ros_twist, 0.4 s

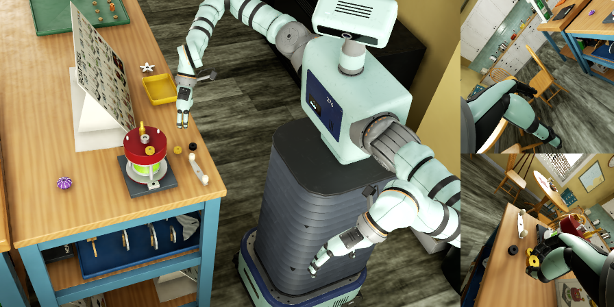R 433 -232 73, 0 0 -100, 58 81 0, 16, tips 13 27 104, 21 56 105, 5 56 105. L 355 447 249, 0 0 -100, -100 0 0, 81, tips 13 10 103, 18 -89 104, 3 -90 105. Base. Camera 854 865 1188, -33 -60 -73, -91 40 8

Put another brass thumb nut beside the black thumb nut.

right_twist: {linear: {x: -0.033, y: -0.012, z: -0.127}, angular: {x: 0.00, y: -0.01, z: -0.02}}
right_gripper: {position: 0.001}
right_thumb: {thumb_x: 0.000, thumb_y: 0.000, thumb_z: 0.000}
right_index: {index_x: 0.000, index_y: 0.000, index_z: 0.000}
right_middle: {middle_x: 0.000, middle_y: 0.000, middle_z: 0.000}
left_twist: {linear: {x: 0.001, y: 0.000, z: 0.000}, angular: {x: 0.00, y: 0.00, z: 0.00}}
left_gripper: {position: 0.081}
left_thumb: {thumb_x: 0.000, thumb_y: 0.000, thumb_z: 0.000}
left_index: {index_x: 0.000, index_y: 0.000, index_z: 0.000}
left_middle: {middle_x: 0.000, middle_y: 0.000, middle_z: 0.000}
cmd_vel: {linear: {x: 0.000, y: 0.000}, angular: {z: 0.000}}
